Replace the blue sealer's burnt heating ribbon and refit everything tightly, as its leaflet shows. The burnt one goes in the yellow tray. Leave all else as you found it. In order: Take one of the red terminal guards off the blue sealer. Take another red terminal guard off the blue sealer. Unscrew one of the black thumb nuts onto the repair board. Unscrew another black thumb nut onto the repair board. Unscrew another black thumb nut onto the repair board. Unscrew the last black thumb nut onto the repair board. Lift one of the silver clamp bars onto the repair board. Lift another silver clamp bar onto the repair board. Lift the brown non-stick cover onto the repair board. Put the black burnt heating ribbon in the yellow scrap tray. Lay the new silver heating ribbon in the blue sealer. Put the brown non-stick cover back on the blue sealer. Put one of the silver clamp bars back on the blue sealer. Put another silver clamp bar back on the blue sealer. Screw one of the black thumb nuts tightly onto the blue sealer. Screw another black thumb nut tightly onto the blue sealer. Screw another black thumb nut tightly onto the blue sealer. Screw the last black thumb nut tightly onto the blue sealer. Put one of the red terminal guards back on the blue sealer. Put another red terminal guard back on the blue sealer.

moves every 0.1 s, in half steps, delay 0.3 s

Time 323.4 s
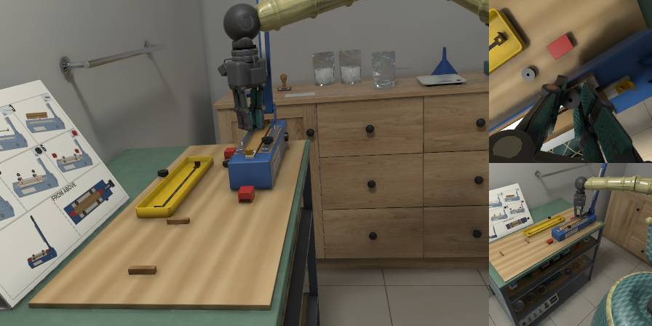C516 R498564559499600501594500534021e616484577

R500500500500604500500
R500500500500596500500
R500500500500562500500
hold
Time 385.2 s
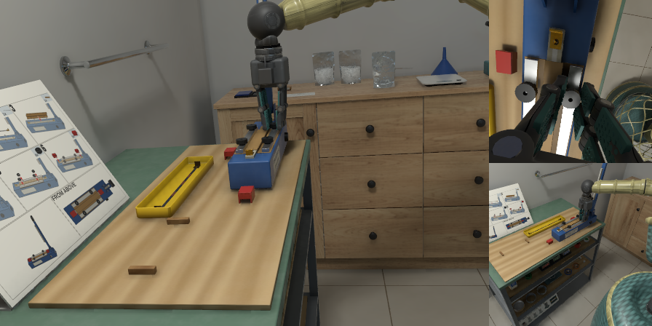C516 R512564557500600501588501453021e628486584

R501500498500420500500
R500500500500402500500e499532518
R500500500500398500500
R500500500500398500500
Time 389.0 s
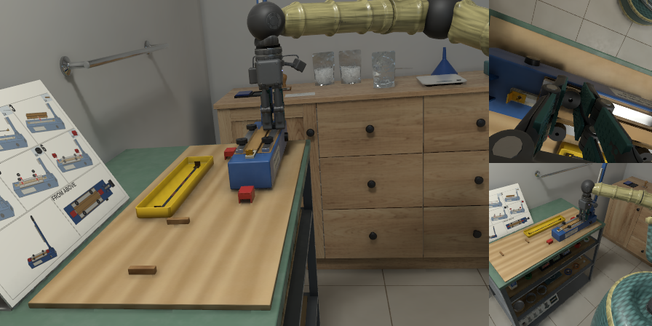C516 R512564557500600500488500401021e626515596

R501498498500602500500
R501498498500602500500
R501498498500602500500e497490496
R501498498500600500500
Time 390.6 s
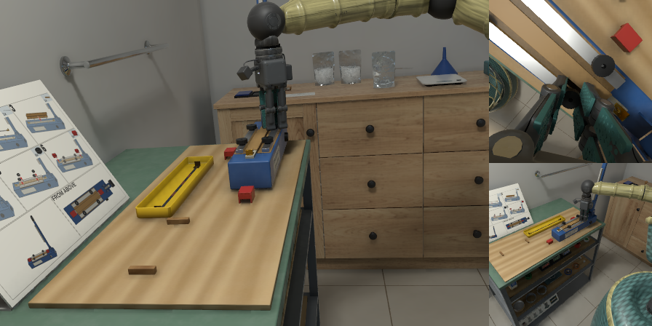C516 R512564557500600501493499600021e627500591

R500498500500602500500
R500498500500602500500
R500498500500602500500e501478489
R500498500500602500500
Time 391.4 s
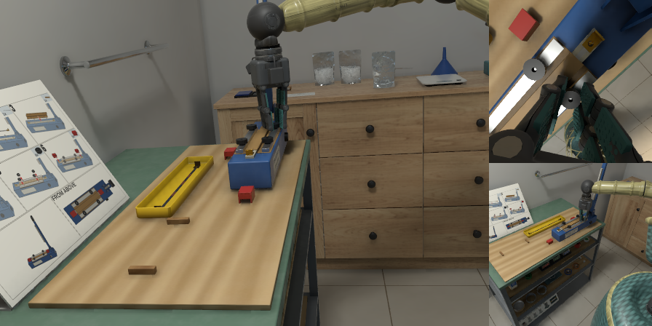C516 R512564557500600500600500509021e627490586

hold
R500496500500504500510
hold
hold
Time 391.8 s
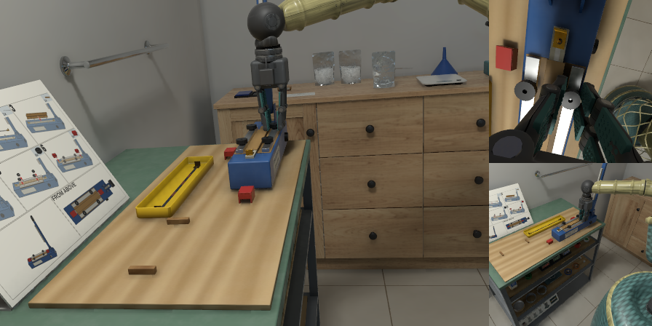C516 R512565557500600501597500476021e628489586

R501498498
hold
hold
R501496498500496500500
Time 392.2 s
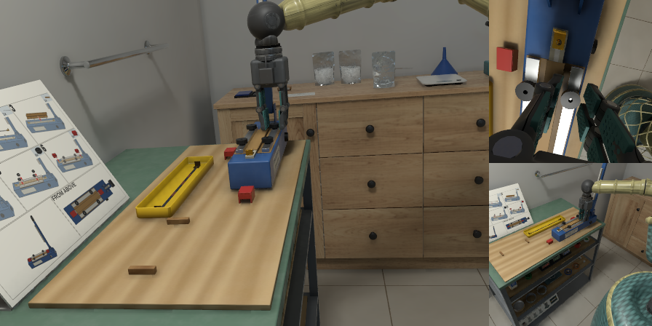C516 R512564557500600501597500474031e628489586

R499480497500472500500
R498464499500444500500
R493456501500422500500
R485458503500410500505
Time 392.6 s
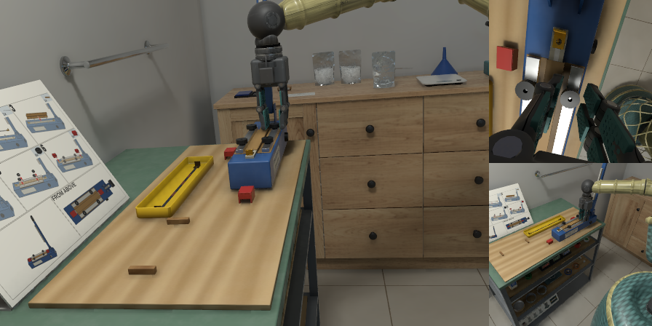C516 R512563557500600501598500478031e628489586

R468468508500404500500
R456482510500404500500
R448494513500406500500e452528492
R445498513502408501500e451528489
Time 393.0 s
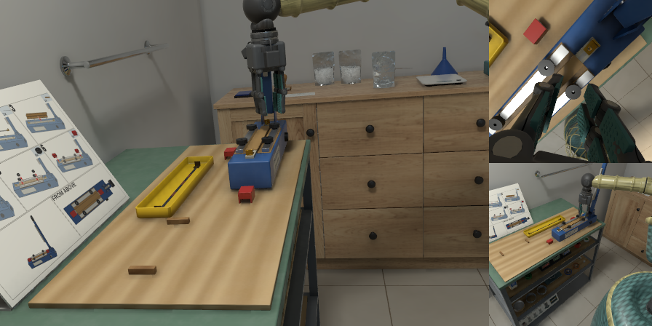C516 R508553558500600500588500547036e625490586

R443500512502408501500e450528487
R446502512502406501500
R448508513502408501500
R453514511500408500500
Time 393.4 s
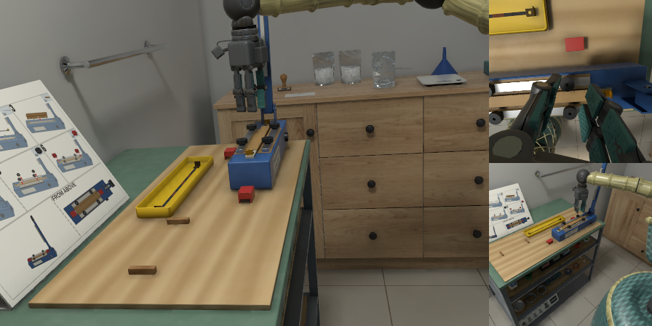C516 R498552561500600500544500590036e617495584

R460520510500406500500
R469532506501404503500
R480544503501400503500
R490554501500398500500
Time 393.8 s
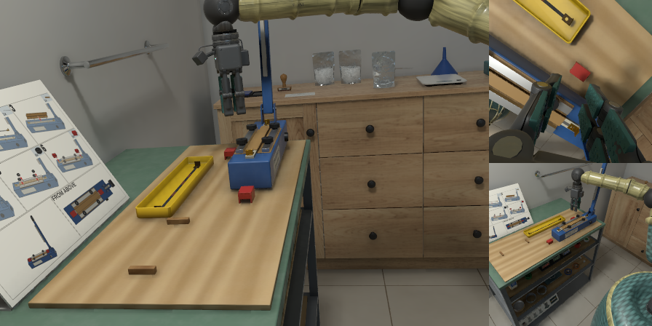C516 R486555564501600500466500594036e605503580

R497560501500402500500
R500554500500418500500
R503538499500438500500
R501520498501468503500
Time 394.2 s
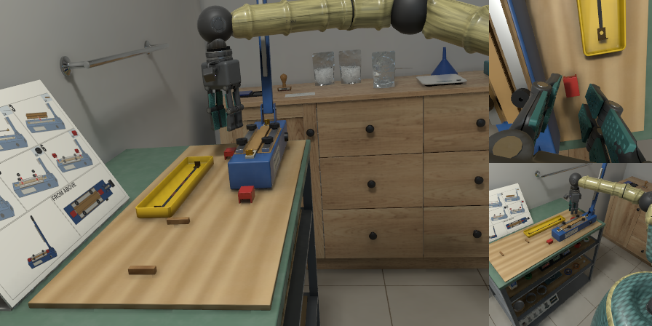C516 R483567564501600501410500544036e602511581

hold
R501498498500500500500
hold
R499506497
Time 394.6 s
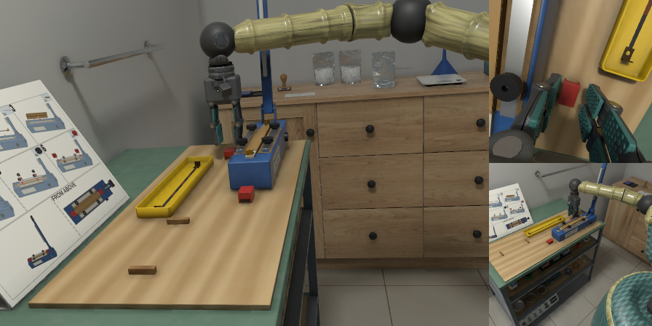C516 R483572564499600501401499517036e603514583

R501520498
R500532500
R500534500
R498526499
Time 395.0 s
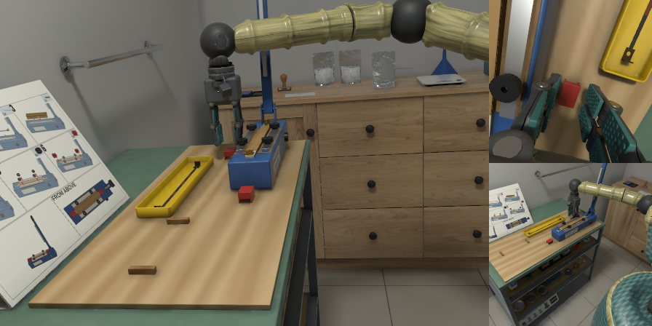C516 R483574564500600501401500517036e602515583

hold
R501502498
R501500498500500500480
hold
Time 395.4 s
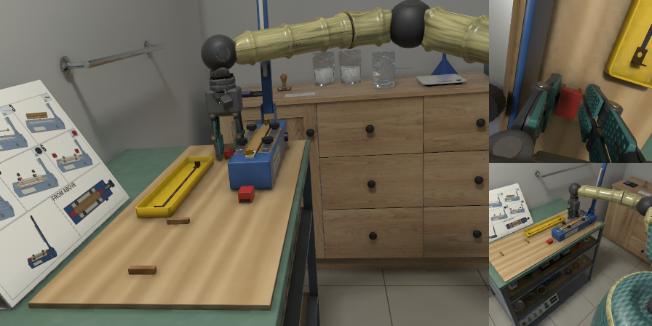C516 R483580564500600501402500517036e602517583

R500498500
hold
hold
hold
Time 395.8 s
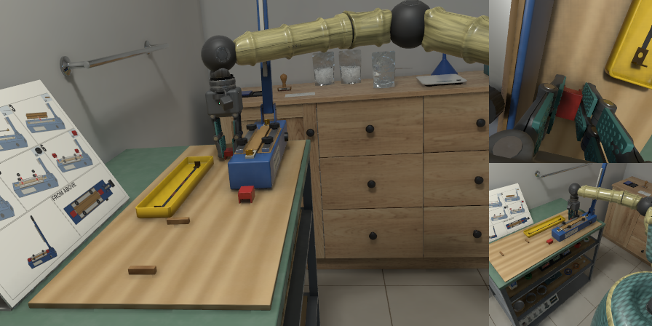C516 R483580564500600501402500517025e602517583

R498488499
R501472498
R501448498
R501430498
R503418499
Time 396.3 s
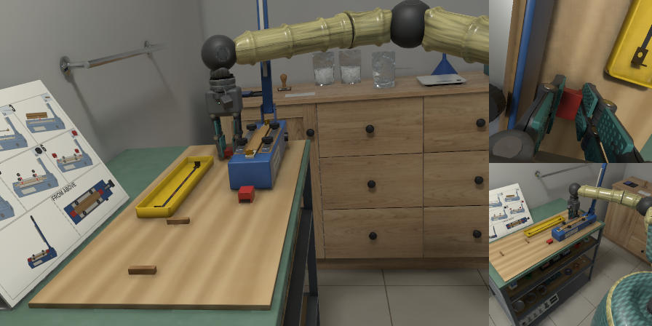C516 R483578564500600501402500517025e602516583

R512416502
R545438513e540480519
R575464525
R592488532498498499500
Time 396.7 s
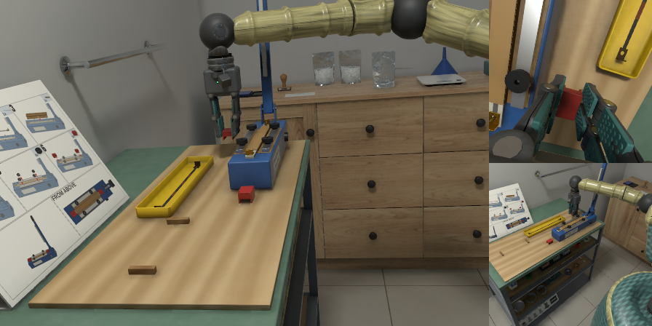C516 R484563564500600501402500517025e604509582

R587500529
R565510519
R539516512
R516514504
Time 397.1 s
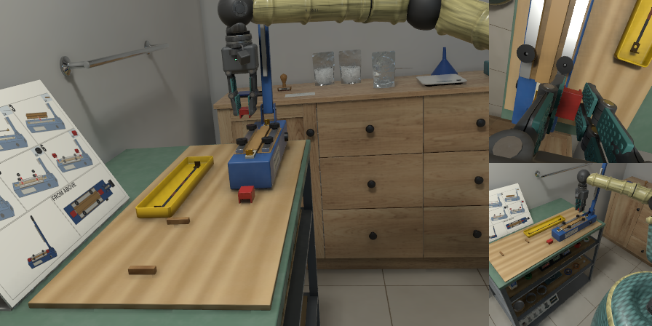C516 R500556570499600501401499517025e621508591

hold
R501498498
hold
R500502500
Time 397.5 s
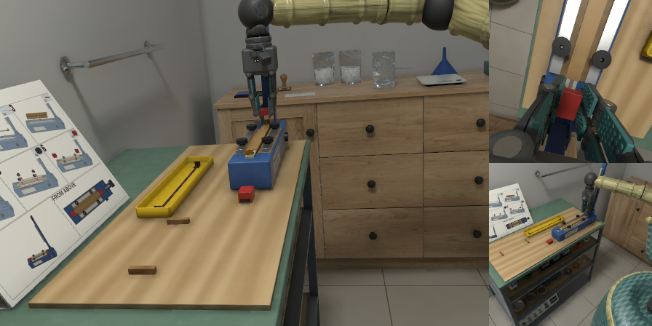C516 R507559572500600500401500516025e625509594

R501508498
R501514498
R501518498
R499520497
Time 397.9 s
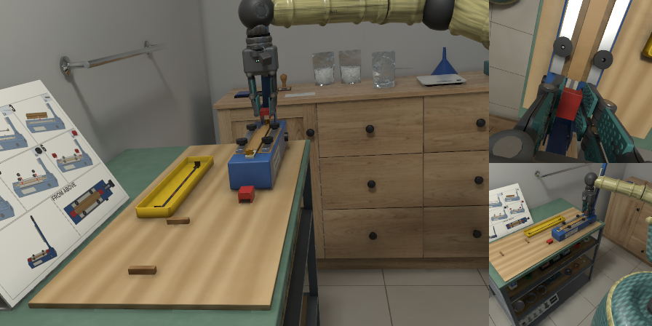C516 R507558572500600500401500516025e626509594

R499520497
R501516498
R500514500
R501512498
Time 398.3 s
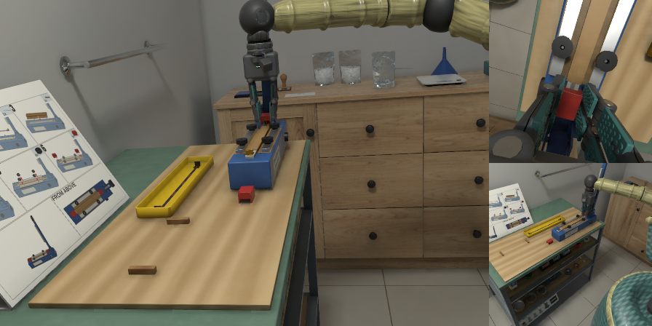C516 R507562572500600500401500516025e626510594

R501518498
R500522500
R500524500
R501520498
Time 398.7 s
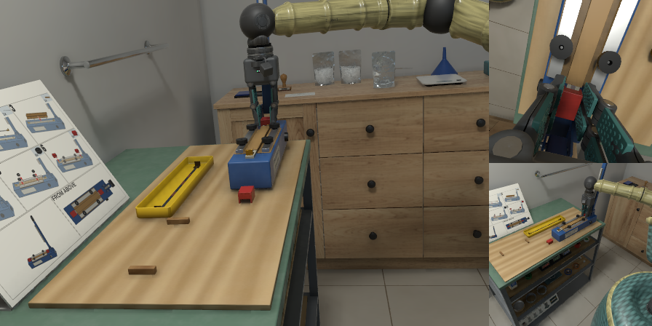C516 R507564572500600501401499516025e626511595

R501514498
R501506498
R501498498
R501494498
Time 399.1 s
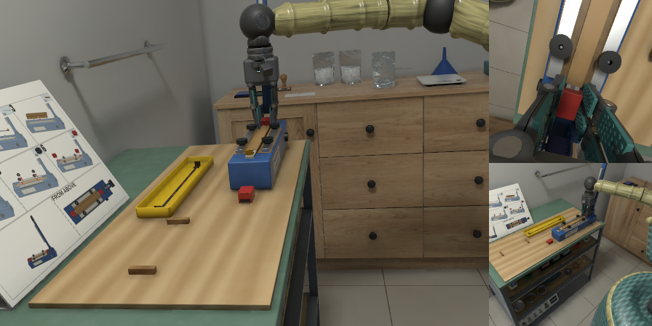C516 R507565572500600501401500516025e626511595

R501492498
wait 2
R501494498500500500511
hold
R501496498
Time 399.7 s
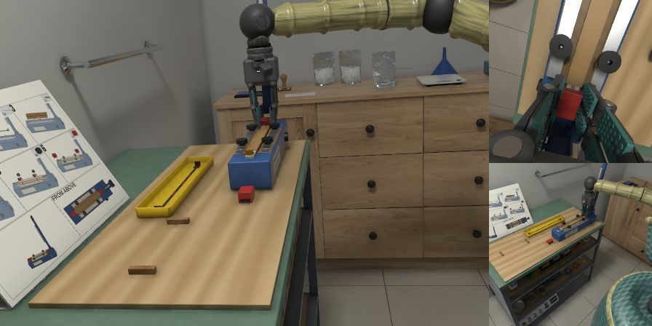C516 R507565572500600500401500516025e626511594

hold
hold
hold
hold
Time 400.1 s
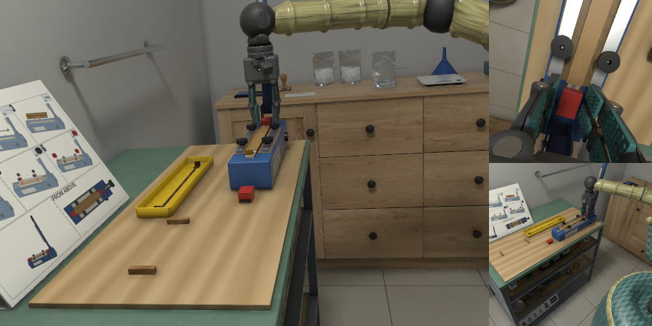C516 R507564572500600500401500516037e626511594

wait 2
R498482495
R498464483
R491468445
R486484408e468486480
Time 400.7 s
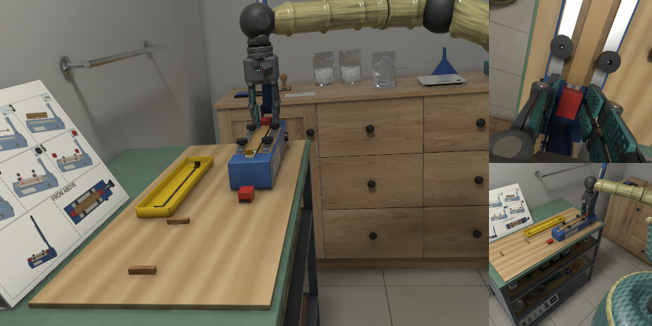C516 R507564572500600500401500516037e626511594

R481494388e459486475
R480496382e452486472
R481496380e449484468
R481500380e448484465
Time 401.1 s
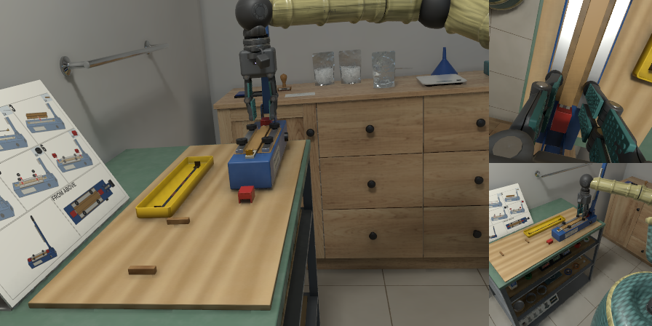C516 R504558554500600501401500516036e619507590

R480500382e446484462
R481500380e443486458
R481502380e442486452
R481504383e441488450
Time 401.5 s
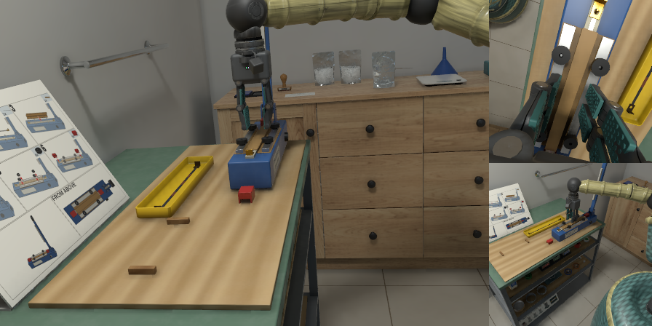C516 R500558528500600501401500516037e608503582

R481512388e443492451
R482522395e444498452
R486538413e451508460
R490550435e462518473
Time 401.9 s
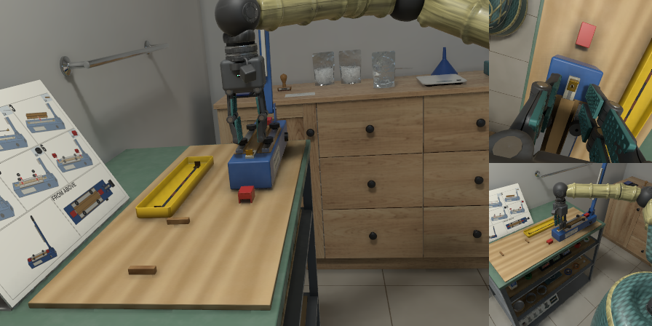C516 R496559505500600501401500516036e598500574

R495552463
R499546486
R501526498
hold
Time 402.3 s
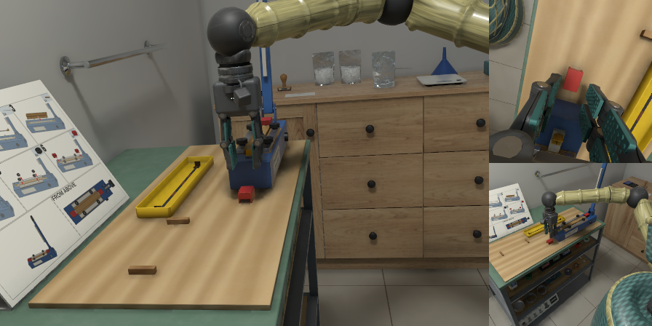C516 R493569487500600501401500516036e586503564

hold
hold
R498516499500502500500
R496532498
R498536499
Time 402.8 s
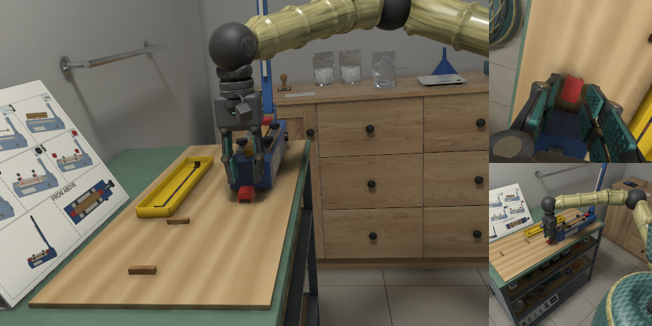C516 R494573487500600500401500516037e585504564

R500528500
R500516500
hold
hold
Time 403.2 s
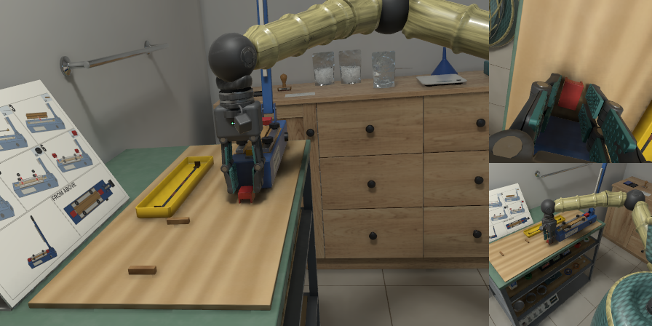C516 R493578487500600500401500517037e584506564

R500498500500500500480
hold
hold
hold
